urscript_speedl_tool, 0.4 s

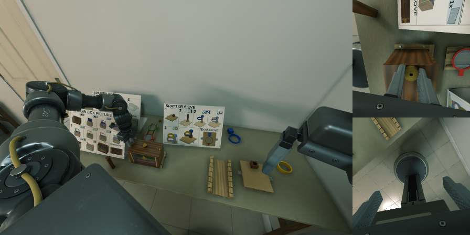R 210 211 83, 0 100 0, 81 0 -58, 110. L -276 632 506, 0 100 0, 42 0 91, 23. Base. Head 36 40. Camera 778, 0 65 76, 100 0 0

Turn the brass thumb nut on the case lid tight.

speedl(in_tool([0.000, 0.000, 0.000, 0.00, 0.00, 0.00]), a=5) # right
rq_move(0) # right
speedl(in_tool([-0.001, 0.001, 0.001, 0.01, 0.00, -1.97]), a=5) # left
rq_move(172) # left
set_base([0.000, 0.000, 0.000])
set_head([0.00, 0.00])
